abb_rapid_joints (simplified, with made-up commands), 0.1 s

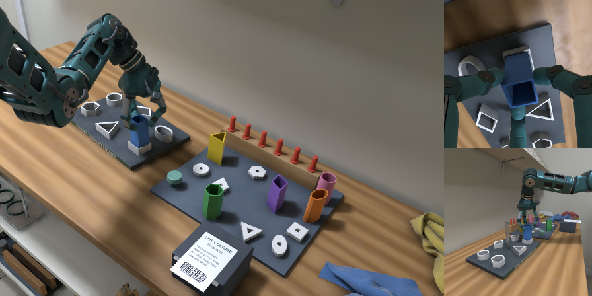R joints -26 30 71 -39 -92 -107, 541 146 107, -1 0 -100, -62 79 0, 35, tips 0 -26 151, 23 13 151, -22 12 151. Torso joints 811. Base. Camera -79 -485 711, 68 41 -61, 58 -81 10
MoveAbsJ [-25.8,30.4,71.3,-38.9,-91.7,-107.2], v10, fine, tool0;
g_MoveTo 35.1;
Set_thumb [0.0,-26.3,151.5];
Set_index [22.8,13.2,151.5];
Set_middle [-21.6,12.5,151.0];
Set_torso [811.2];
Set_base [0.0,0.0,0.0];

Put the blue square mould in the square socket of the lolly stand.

MoveAbsJ [-25.8,30.3,69.1,-38.9,-89.9,-105.8], v100, fine, tool0;
g_MoveTo 20.4;
Set_thumb [0.0,-17.8,148.4];
Set_index [12.3,7.0,147.2];
Set_middle [-13.5,7.4,147.9];
Set_base [0.1,0.0,0.0];
